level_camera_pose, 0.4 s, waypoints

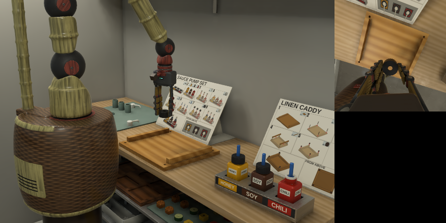R -12 468 1635, -1 100 1, 85 1 -53, 46. Base. Camera 664, 0 28 96, 100 0 0
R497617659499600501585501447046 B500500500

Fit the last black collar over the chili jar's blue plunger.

R522614628500600500588500452039
